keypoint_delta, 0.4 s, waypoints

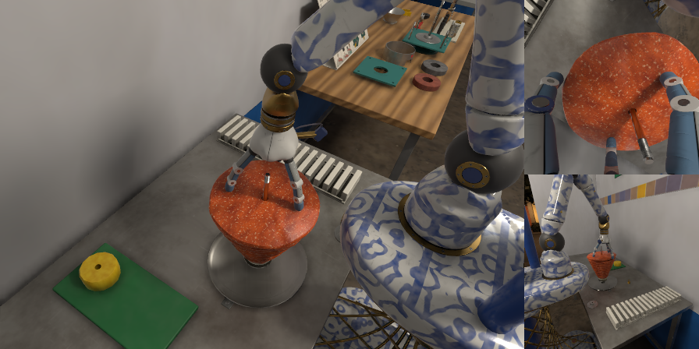R 51 508 485, -1 100 -1, -27 -1 -96, 142, tips 0 -82 147, 71 41 146, -71 40 146. Base. Camera 767, 5 71 70, 100 -7 0

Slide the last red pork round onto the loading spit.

R500510499500499502500501502t500500500i497499501m500499500 B500500500
